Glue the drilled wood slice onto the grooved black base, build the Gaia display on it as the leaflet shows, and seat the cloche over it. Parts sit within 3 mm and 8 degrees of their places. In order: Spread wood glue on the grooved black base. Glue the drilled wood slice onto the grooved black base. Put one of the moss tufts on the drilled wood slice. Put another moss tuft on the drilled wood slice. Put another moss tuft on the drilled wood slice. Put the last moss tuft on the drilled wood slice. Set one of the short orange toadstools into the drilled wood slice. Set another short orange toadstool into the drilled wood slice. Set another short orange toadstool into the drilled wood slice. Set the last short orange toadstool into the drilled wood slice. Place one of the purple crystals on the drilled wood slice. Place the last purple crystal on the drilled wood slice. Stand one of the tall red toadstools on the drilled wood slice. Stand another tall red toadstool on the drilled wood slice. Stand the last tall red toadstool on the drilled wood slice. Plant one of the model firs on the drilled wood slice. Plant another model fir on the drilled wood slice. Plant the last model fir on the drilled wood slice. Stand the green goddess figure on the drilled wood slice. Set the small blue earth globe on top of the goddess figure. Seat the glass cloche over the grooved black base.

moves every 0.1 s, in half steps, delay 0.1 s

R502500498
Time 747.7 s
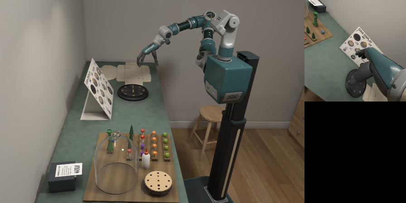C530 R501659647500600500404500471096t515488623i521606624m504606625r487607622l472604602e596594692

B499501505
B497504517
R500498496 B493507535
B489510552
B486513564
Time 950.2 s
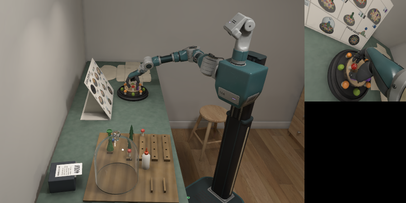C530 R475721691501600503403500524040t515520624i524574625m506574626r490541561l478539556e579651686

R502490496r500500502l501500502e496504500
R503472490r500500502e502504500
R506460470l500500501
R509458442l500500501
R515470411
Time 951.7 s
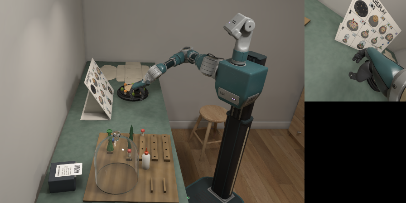C530 R486713629500600502403500524040t515519624i524575625m506575625r490540565l479539559e566652683

R522502369
R522502369
R524504369
R524502367498500500500
R524502367e386472383
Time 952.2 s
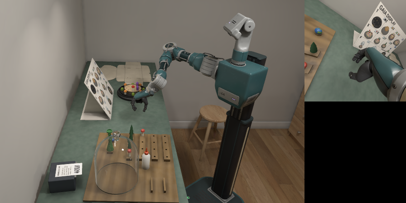C530 R491714596500600502403500524040t515519624i524575625m506575625r490540565l479539559e535642667

R523504375e405486378
R523510385e424498385
R517516409e446496401
R514526439498500500500
R508524468
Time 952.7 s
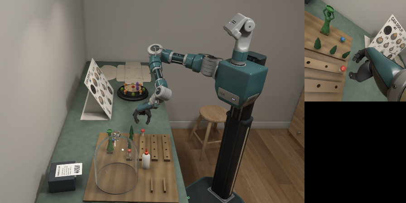C530 R496716566500600501403500524040t515519624i524575625m506575625r490540565l479539559e512638637

R505514488
hold
hold
hold
hold
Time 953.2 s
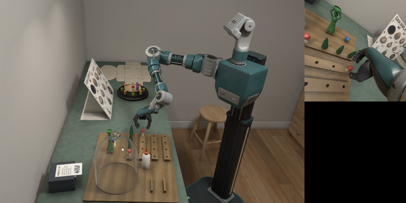C530 R497720562500600500403500524040t515519624i524575625m506575625r490540565l479539559e510639632

R504498500
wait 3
R502514502t500505500i500495500m500496500
R504530502
R504536502t500505500i500495500m500496500
R502528500t500501500i500499500m501500500
R502516500t500506499i499497500m500498500r500501499l500500499
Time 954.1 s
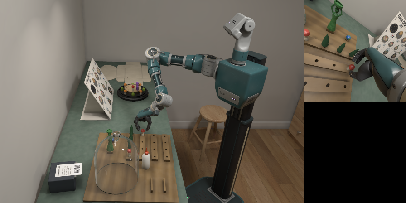C530 R497724563500600500403500524031t515524624i524570625m506571625r490540565l479539559e509641631

R504508500t500501500i500499500m500501500r500501501l501500500
Rt500504499i500497499m500498499r500501500l500500499
Rt500498500i500501500m500498500r500500501l500500501
Ri500501500
Rm500499501
hold
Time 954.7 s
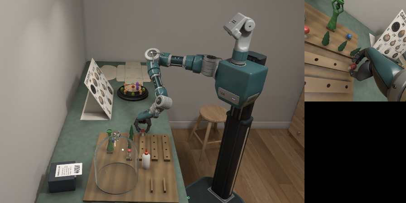C530 R497727563500600500403500524027t515526624i524568625m506568625r490540566l478539560e509642630

Rt500504500i500495500m500496500
Rm500495500
Ri500495500m500495500
Rt500503500i500495500m500495500
Rt500498500i500495500m500495500
Rt499500500i500499500m500499500
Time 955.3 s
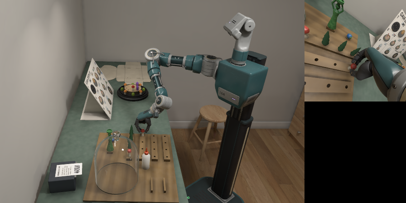C530 R497727563500600500403500524019t515528624i524563625m506563626r490540566l478539560e509642630

R502500498t500506499i499499499m500499499r500500499l501500499
Rt501510498i499499499m500499499r500500497l501500497
R502490500
R502470500t501508498i500496499m500496498r500500497l501500497
R502446504m500495498r500500497l501500497
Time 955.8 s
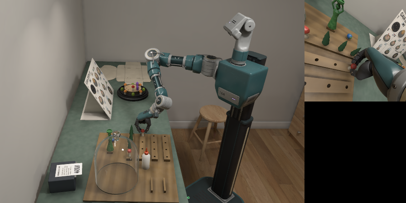C530 R497726563500600500403500524018t515530624i524563625m506563626r490540564l479539558e509642630

R502424508500498500500
R496412530i499496499r500500497l500500498
R489408557500498500500e547470591
R483422591500498500500r500501497l500501498
R482446611500496500500
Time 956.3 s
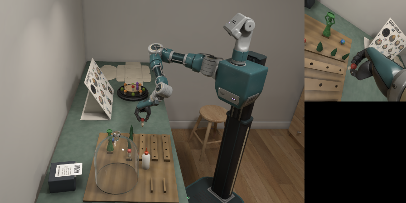C530 R496708569500600500403500523017t515530624i524562625m507562625r490540560l479539554e514636643

R483470625500496500500
R485484627500496500500
R487490629500496500500r499501499l500501499
R491494630502496502500e643548586
R492496632502496502500e642548566
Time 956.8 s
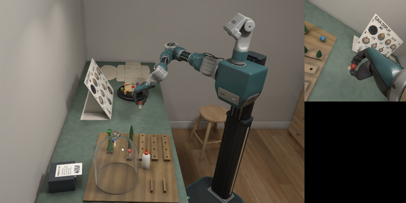C530 R491700600501600499402501519017t515530624i524562625m507562625r490541558l479540552e543644674

R495500630500496500500e635542548
R494502632500496500500e628528535
R494504632500496502500e615518523
R494504632502496502500e597512514
R495506630502496500500e582504509
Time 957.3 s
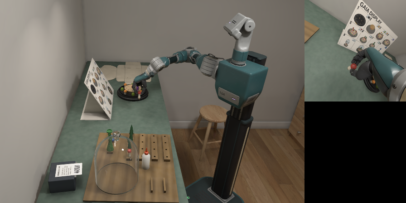C530 R489700633500600499401500516017t515530624i524562625m507562625r490542557l478541552e575653685

R495506630502496500500e566502504
R497506630500496500500e554500501
R497508630500496500500e540500500
R499508630500496500500e526498499
R499508630502496502500e514502499
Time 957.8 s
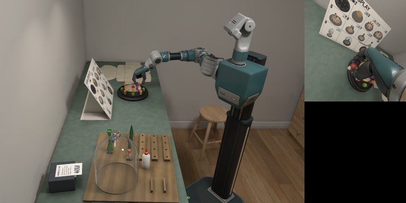C530 R487702667500600499401500512017t515530624i524562625m507562625r490542557l478541552e591653687

R499510630502496502500e506508498
R499520620502496500500
R500532606500496500500
R500542576502496500500
R500548542
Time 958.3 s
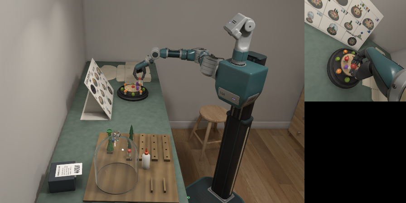C530 R487706698500600499400500509017t515530624i524562625m507562625r490542557l478541552e593655686

R499538514
hold
hold
R500498496
hold
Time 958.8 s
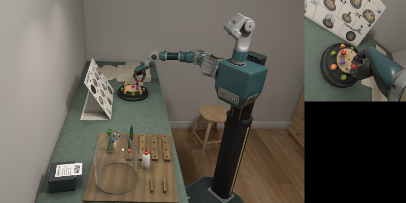C530 R487714705500600500400500508017t515530624i524562625m507562625r490542557l478541552e591657686

hold
hold
hold
R498498494
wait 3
R500500498
R502504498
R502508498500500502500
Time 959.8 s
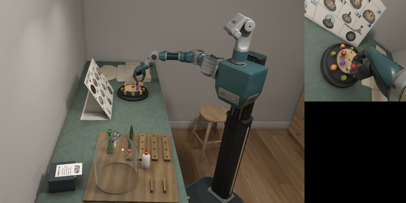C530 R486714704500600500400500508017t515530624i524562625m507562625r490542557l478541552e591657686

R502512498
R502512496
R500512496
R500510496
R500510498
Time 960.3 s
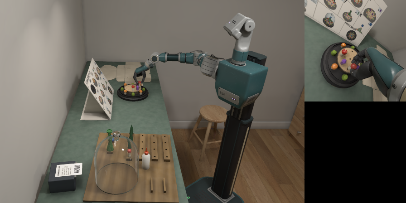C530 R487717704499600500400499508017t515530624i524562625m507562625r490542557l478541552e591659686

R500510498
R500512498
R500512496
hold
hold
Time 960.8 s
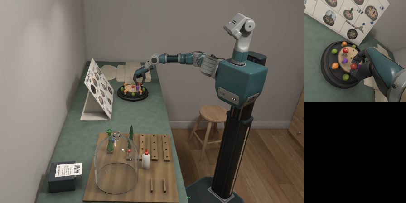C530 R487720704499600500400499508017t515530624i524562625m507562625r490542557l478541552e591660685

hold
Rt500504499i500498499m500498499
Rt500501500i500499500m500499500
Rt500499500i500501500m500501500
Rt500499500i500502500m500502500
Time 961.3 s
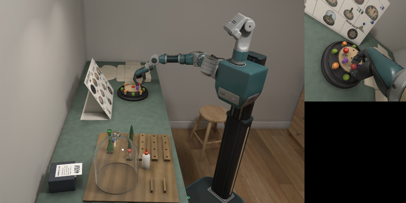C530 R487720704499600500400499508019t515529624i524562625m507562625r490542557l478541552e591660685

Rt500498500i500503500m500502500
Rt500497500i500503500m500503500
Rt500493500i500508500m500508500r500500502l500499502
Rt500492500i500509500m500510500l501498503
Rr500499506l500499505
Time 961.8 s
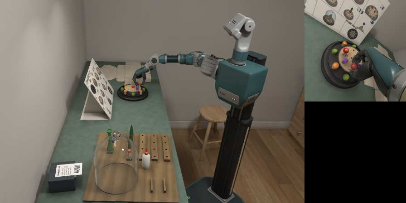C530 R487720704499600500400499508030t515523624i524569625m507569625r490541558l478540553e591660685

Rr500500504
Rr500500504l500500502
Rr500500502l500500502
R500494496r500500502
R501476490r500500502l501500502e498500500
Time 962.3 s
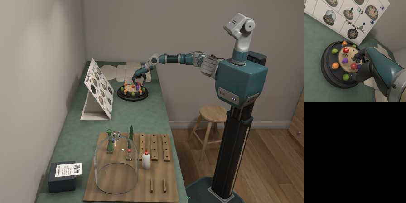C530 R487720704499600500400499508040t515519624i524574625m507575625r490541564l478539558e591660685

R499462476
R499456446500498500500r500499501
R499462416
R497472386500496498500e504488502
R495484370
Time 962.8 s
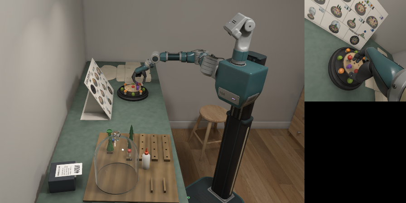C530 R487712693499600500400499507041t515519624i524574625m507575625r490540566l479539559e593657686

R494490361
R496494362498496500500e476500501
R496494362e468506500
R498492362500496500500e452510497
R496492362e440506497
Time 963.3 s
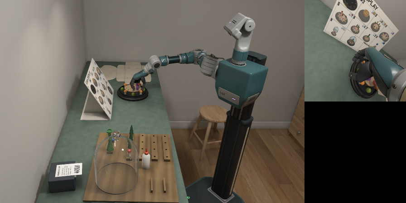C530 R486710659499600500400499504041t515519624i524574625m507575625r490540566l479539559e590656686

R496492362500496498500e430502496
R496494364e416496491
R498494364500496500500e409492487
R496494364500496500500
R498494364
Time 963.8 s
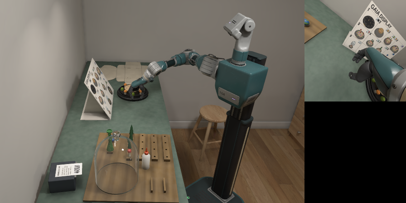C530 R485708624499600500400499501041t515519624i524574625m507575625r490540566l479539559e571656684

R498496364498496500500
R498496364
R498498366500496500500
R498500364
R498502364500498498500
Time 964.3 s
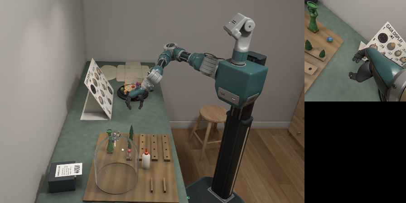C530 R484707590499600500400499498041t515519624i524574625m507575625r490540566l479539559e539644671

R498502364500496500500e396464384
R498502366e413478379
R500506366498496500500e427486376
R500508366e438482366
R500514366500496500500
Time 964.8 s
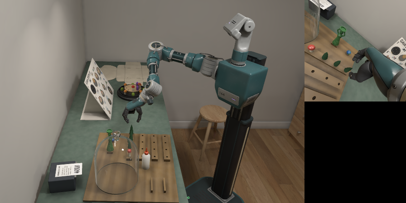C530 R483709556500600500400500496041t515519624i524574625m507575625r490540566l479539559e513634640

R500518366
R499520372498496502500
R499522384498496502500e486514387
R500528404e496514402
R500532434
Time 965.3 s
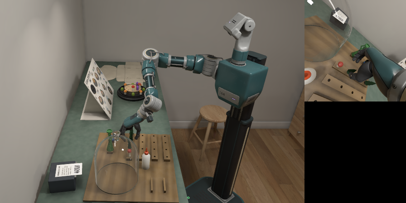C530 R482714524500600500400500493041t515519624i524574625m507575625r490540566l479539559e505635607

R500530462
R501514486
hold
hold
hold
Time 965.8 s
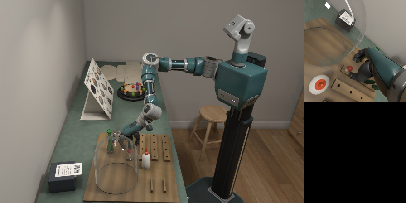C530 R482719517500600500400500493041t515519624i524574625m507575625r490540566l479539559e505638596

hold
hold
hold
R504498502
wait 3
R504516500500498500500t500504500i500495500m500495500
R506532500t500505500
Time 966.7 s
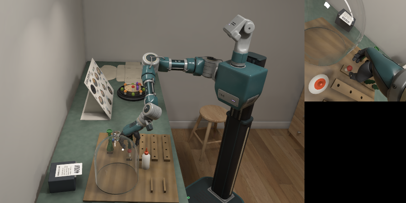C530 R482719517500600500400500493040t515519624i524574625m507575625r490540566l479539559e505638597

R506538500i500495500m500495500
R504530498t500499500i500499500m500499500
R502518500t500504499i499497499m499497499r500500499
R502508500t500501500i500499500m500499500r500500501
Rt500502500i500499500m500499500r500500501
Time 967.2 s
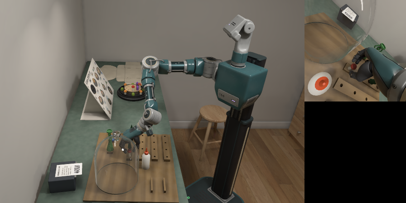C530 R482727517500600500400500492029t515524624i524568625m506568625r490540565l479539559e505642595

Rt500505500i500497500m500497500r500500498l500500498
R504500500t500501500i500501500m499500500r500500499l500500501
Ri500501500m500501500r500500501l500500501
Rr500500501
hold
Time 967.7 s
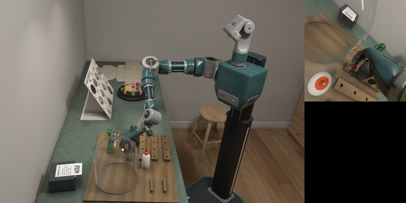C530 R482727517500600500400500492027t515526624i524568625m506568625r490540566l479539560e505643595

Rt500502500i500498500m500497500
Rt500504500i500496500m500495500
Ri500496500
Rt500503500i500496500m500495500
Rt500503500i500496500m500495500
Rt500499500i500496500m500499500
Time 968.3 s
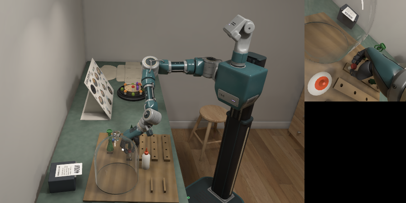C530 R482727517500600500400500492020t515529624i524564625m506564625r490540566l479539560e505643595

Ri500495500m500501500
Rt500504499i500499500m500497499
Rt501509498i499499499m500495498r500500497l500500497
Rt501507499i499500499m500497499
R502494500i499498499m500497499r500500497l501500497
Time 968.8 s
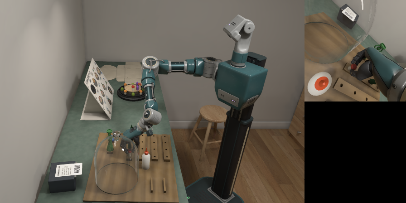C530 R482727517500600500400500492018t515529624i524561626m506562625r490540565l478539559e505643595

R502478502t500506499r500500497l501501498
R498458506m500496499l501501498
R485438521r500501498l500501498e500462532
R470426540r500501498l500501498
R452426569t500507498i500497499
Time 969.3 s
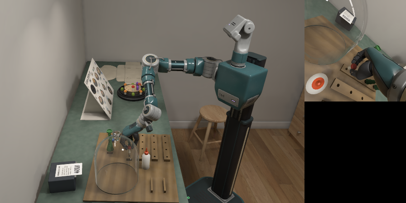C530 R481720519500600500400500492018t516529624i523562625m507562626r490540561l479540555e505639598

R440434595r500501498e508474601
R435450612502498498500l500500499e516478609
R439456619m499495498
R449466623500498500500r500501499l500500499
R457464628t500508498i499497499r500501499
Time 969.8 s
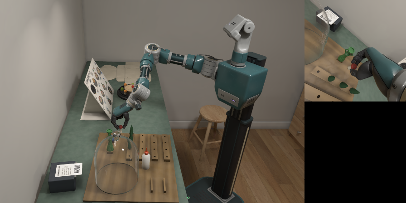C530 R466705543501600500400501491017t516530624i524562625m506562626r490542558l478541553e508632623

R468472634500498500500r500501498l500500499
R476478637
R486486639500498500500
R494490640500498502500
R500496640
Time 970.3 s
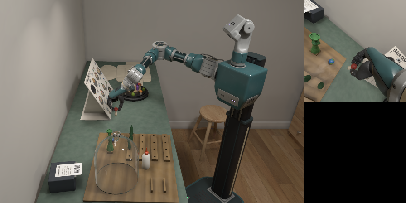C530 R457699576501600500401501489017t516530624i524562625m506562626r490543557l478541552e521637653

R504498640502498500500
R506502641e590542571
R508504641500496500500e587544561
R510508639t499507498e585544551
R512508641e584538543
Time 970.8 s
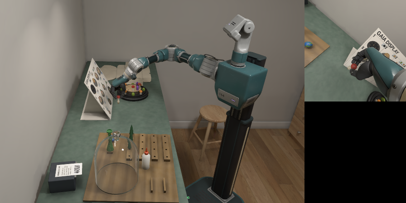C530 R457699612500600500401500487017t516530624i524562625m506562626r490543557l478541552e542647673

R514510639500498500500e574534532
R516510639e571532526
R518512639502498500500e563528520
R520512639502498500500e557522515
R524514640e547520511
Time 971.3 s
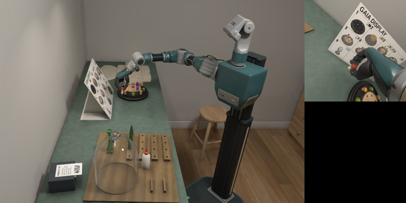C530 R460702648500600500401500485017t515530624i524561625m506562626r490543557l478541552e562656682

R526514640500498500500e538520506
R526514638e528516504
R528514636502498500500e516514501
R530514636502498500500
R532514634
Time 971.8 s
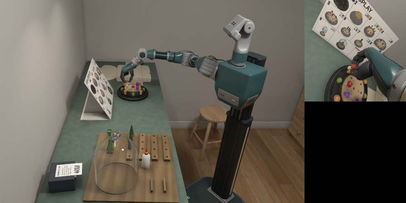C530 R466706684500600500401500484017t515530624i524561625m506562626r490543557l478541552e572660684

R531518622502498500500
R528522606502496500500
R522528575
R515530547
R507520518
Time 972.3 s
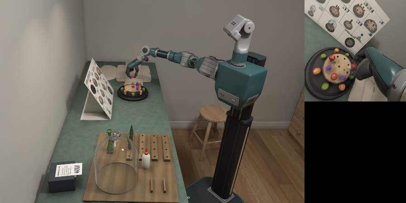C530 R473711713500600499402500482017t515530624i524561625m506562626r490543557l478541552e569662683

R502506504
hold
hold
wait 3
R500500494
hold
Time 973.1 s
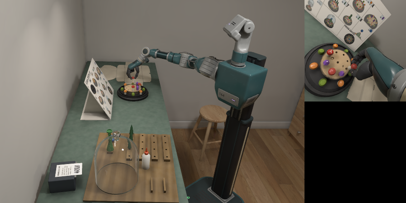C530 R474714716500600500402500482017t515530624i524561625m506562626r490543557l478541552e568663682

R502498494
hold
R502498496
hold
R500502496
R500506496504500502500
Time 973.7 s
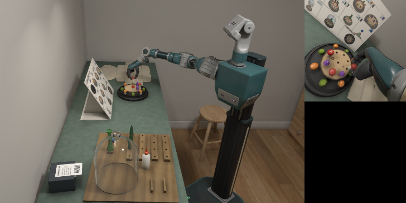C530 R474714715500600500402500482017t515530624i524561625m506562626r490543557l478541552e569663682

R502508494506500502500
R504510494506500502500
R502510496
R502512496
R500512496
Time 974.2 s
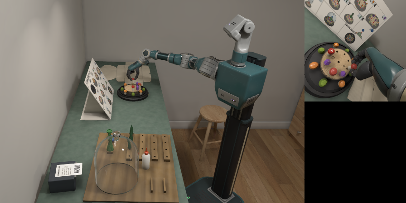C530 R474716715499600504402499482017t515530624i524561625m506562626r490543557l478541552e570664682

R502512496
R500510496
R502510496
R500510498
R502508498
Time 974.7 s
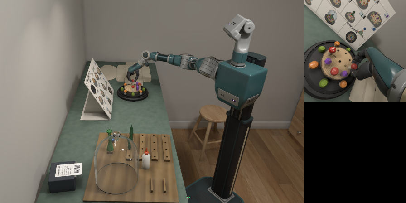C530 R474720715499600503402499482017t515530624i524561625m506562626r490543557l478541552e570665682

hold
hold
Rm500494498
hold
Rt499505499i500498500m500496498
Rt500502500i500499500m500499500
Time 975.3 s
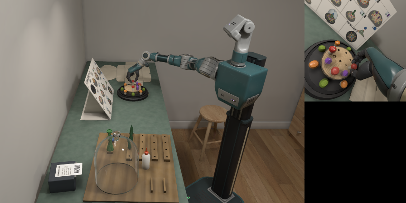C530 R474721715499600503402499482017t515530624i524561625m506562626r490543557l478541552e570666682

Rt500499500i500501500m500501500
Rt500499500i500502500m500502500
Rt500498500i500503500m500502500
Rt500498500i500503500m500503500
Rt500494500i500507500m500508500r500499502l500500501
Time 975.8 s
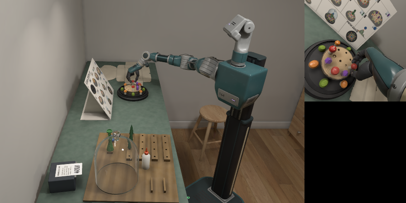C530 R474721715499600504402500482021t514527624i524564625m506564626r490543557l478541552e570666682

Rt500494500i500508500m500509500l500500503
Rr500498506l500499503
Rr500500504
Rr500499503l501498504
Rt501499500i500501500r500500502
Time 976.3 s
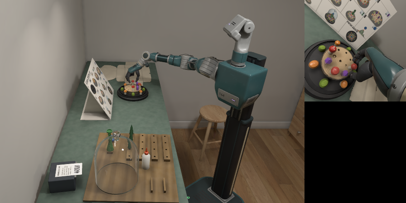C530 R474721715499600503402499482036t514521624i524572625m506573626r490541562l478540555e570666682

R500494496
R501478490r500500502l500500502
R501462480r500500502
R503456452
R500460424500498500500r500500502
